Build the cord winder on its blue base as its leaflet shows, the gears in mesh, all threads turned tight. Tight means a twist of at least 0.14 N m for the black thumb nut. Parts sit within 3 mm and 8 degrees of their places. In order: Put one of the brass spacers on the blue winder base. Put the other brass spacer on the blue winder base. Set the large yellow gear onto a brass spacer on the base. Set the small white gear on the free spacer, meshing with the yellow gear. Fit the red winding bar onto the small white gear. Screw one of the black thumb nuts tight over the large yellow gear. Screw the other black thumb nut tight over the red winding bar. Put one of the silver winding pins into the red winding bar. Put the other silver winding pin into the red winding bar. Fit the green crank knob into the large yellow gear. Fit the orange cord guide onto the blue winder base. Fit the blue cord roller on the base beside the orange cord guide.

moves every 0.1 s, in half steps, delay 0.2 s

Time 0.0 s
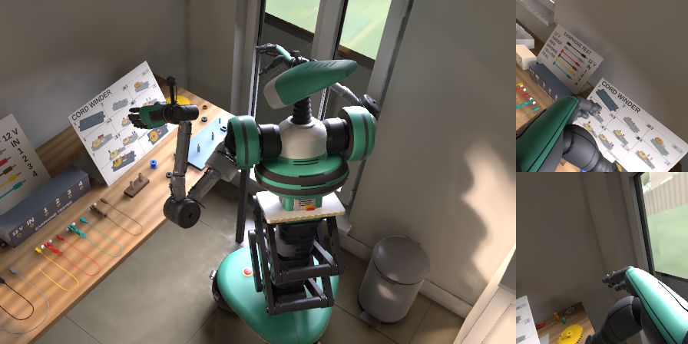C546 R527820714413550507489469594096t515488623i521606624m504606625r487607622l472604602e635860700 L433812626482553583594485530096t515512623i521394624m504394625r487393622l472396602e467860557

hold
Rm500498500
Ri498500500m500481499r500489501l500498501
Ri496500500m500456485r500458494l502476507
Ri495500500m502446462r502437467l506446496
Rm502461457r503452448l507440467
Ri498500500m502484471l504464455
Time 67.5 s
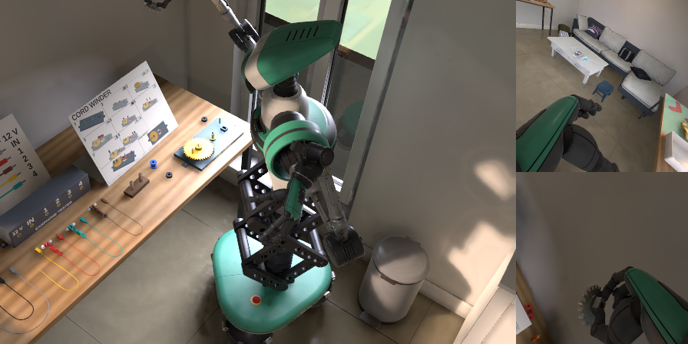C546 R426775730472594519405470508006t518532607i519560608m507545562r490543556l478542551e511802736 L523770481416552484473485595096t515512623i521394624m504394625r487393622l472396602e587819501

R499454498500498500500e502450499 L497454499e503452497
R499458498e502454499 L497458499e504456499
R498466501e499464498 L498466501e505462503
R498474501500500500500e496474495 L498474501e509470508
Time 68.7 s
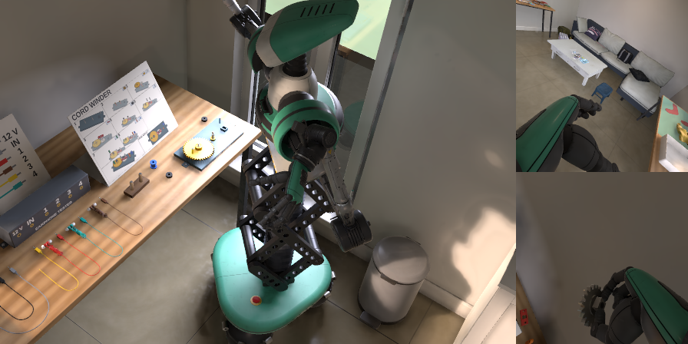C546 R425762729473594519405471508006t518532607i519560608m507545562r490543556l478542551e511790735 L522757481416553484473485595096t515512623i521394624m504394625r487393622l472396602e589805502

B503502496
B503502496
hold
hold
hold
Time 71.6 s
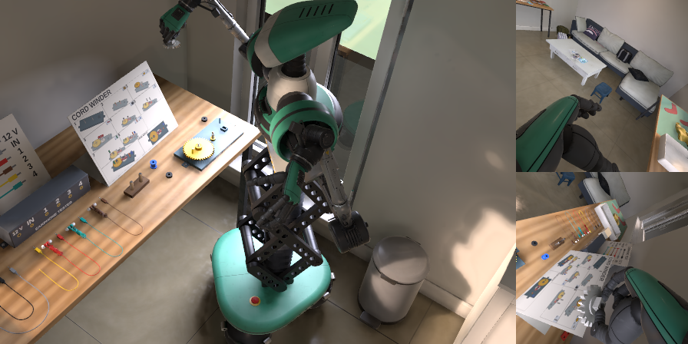C546 R446799702469594514462501408006t518532607i519560608m507545562r490543556l478542551e524813728 L521756480416553485473485595096t515512623i521394624m504394625r487393622l472396602e587805501

R567534461501442496500t501504498e550490511
R563538466499440496500e549490507
R561546469497440499500e552490504
R558556472496442501500e558490502
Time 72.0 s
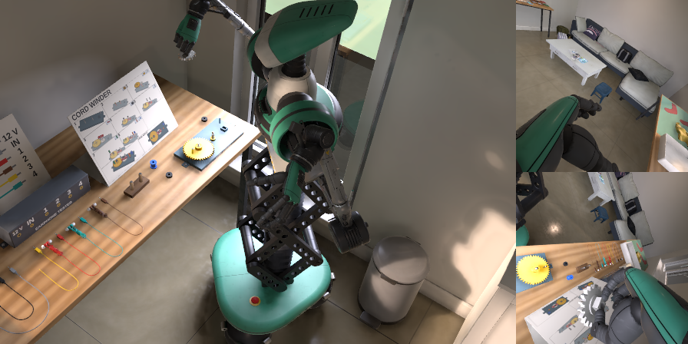C546 R460805693467594503502504400006t518532607i519560608m507545562r490543556l478542551e534812730 L521756480416553485473485595096t515512623i521394624m504394625r487393622l472396602e587805500

R556570473495442504500e563488500
R553580476496442506500e563484500
R552596478497444509500e561490492
R549610482497446511500e556502485
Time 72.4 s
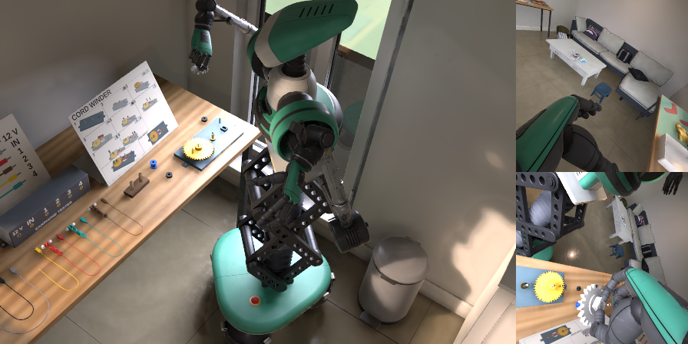C546 R473820687468593484546501411006t519532607i519560608m507545562r490543556l478542551e547810730 L521756480416553485473485595096t515512623i521394624m504394625r487393622l472396602e587805501

R541620484497454509500e546510480
R532624487497462509500e536510482
R525626492499472509500
R519626494500478506500
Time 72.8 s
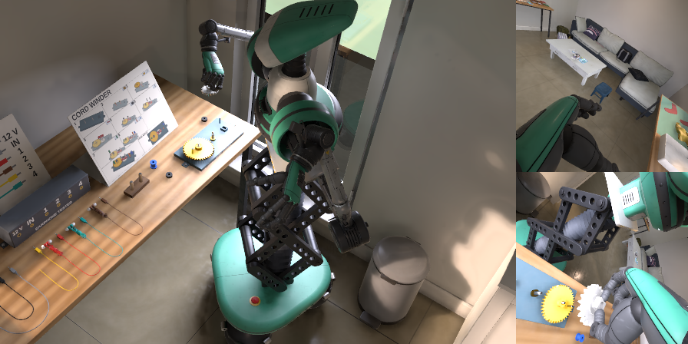C546 R482843683468590471572503431006t519531607i519560608m507545562r490543556l478542551e557811727 L521756480416553485473485595096t515512623i521394624m504394625r487393622l472396602e587805500

R513616496501486504500
R508604497503492503500e501520485
R504582499503496501500e497520486
R500560500e494516489
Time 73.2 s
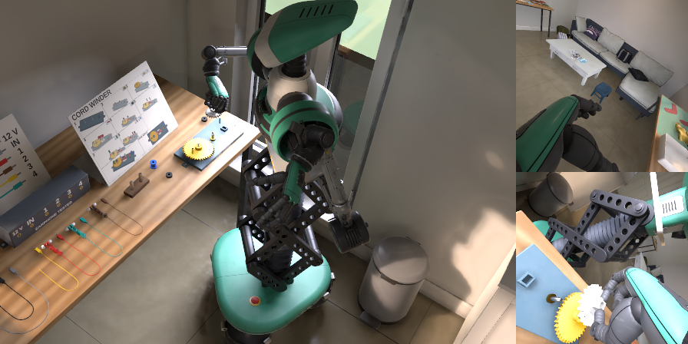C546 R485865682469589467579505439006t519531607i519560608m507545562r490543556l478542551e559814724 L521756480416553485473485595096t515512623i521394624m504394625r487393622l472396602e587805500

R500540500
R500528500
R500514500
L500500500
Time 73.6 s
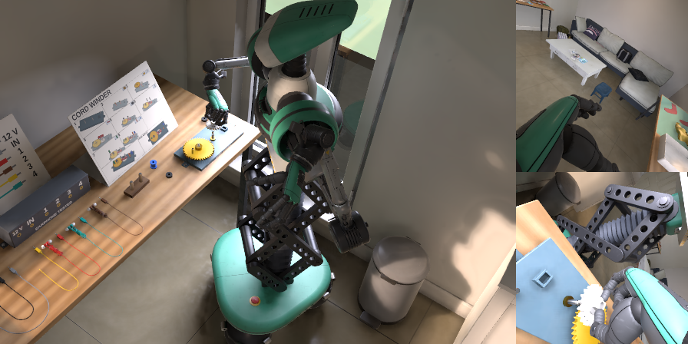C546 R485877682469589467580506440006t519531607i519560608m507545562r490543556l478542551e558816722 L521756480416553485473485595096t515512623i521394624m504394625r487393622l472396602e587805501

hold
R500500500
hold
R499502498501496502500
R498504494504488505500
R497508492504484507500
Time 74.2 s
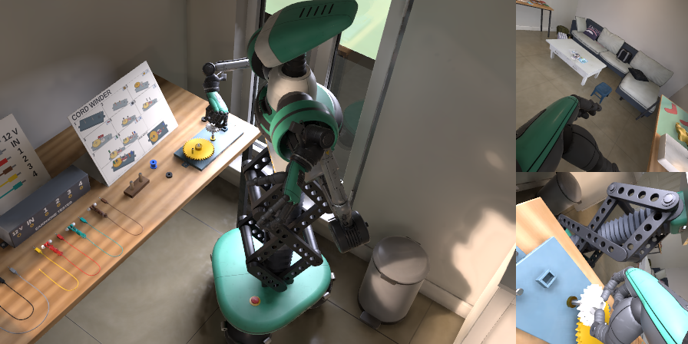C546 R485878682469589467580506440006t519531607i519560608m507545562r490543556l478542551e558817722 L521756480416553485473485595096t515512623i521394624m504394625r487393622l472396602e587805501

R499512492502486506500
R501516496
R500518500
R500516500
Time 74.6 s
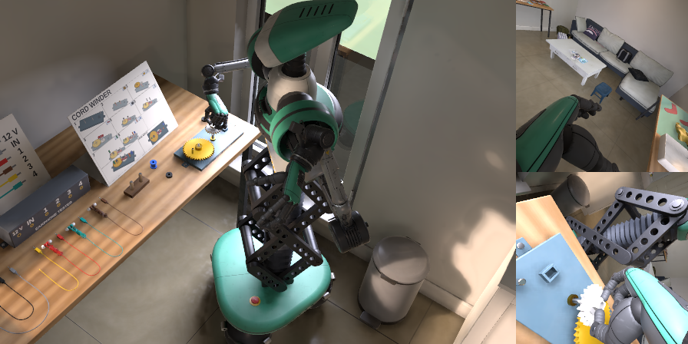C546 R485880680469589466585510448006t519531607i519560608m507545562r490543556l478542551e556817723 L521756480416553485473485595096t515512623i521394624m504394625r487393622l472396602e587805501

R500516500
R500512500
R500506500
hold
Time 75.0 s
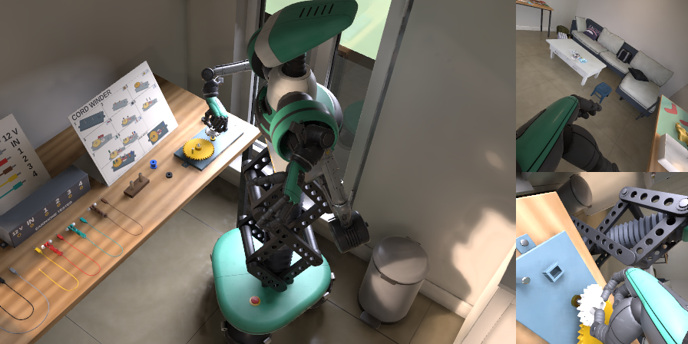C546 R485884680469588466585510448006t519531607i519560608m507545562r490543556l478542551e556817722 L521756480416553485473485595096t515512623i521394624m504394625r487393622l472396602e587805501

hold
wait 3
R501500502
hold
hold
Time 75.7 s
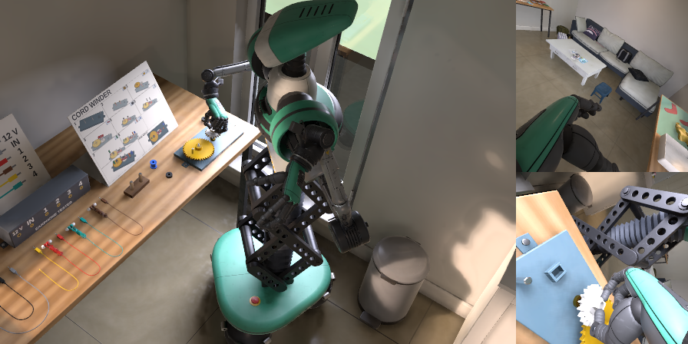C546 R485884680468588466585510448006t519531607i519560608m507545562r490543556l478542551e556817722 L521756480416553485473485595096t515512623i521394624m504394625r487393622l472396602e587805501

hold
R500506500
R500514500502498499500
R500518500
R500522500
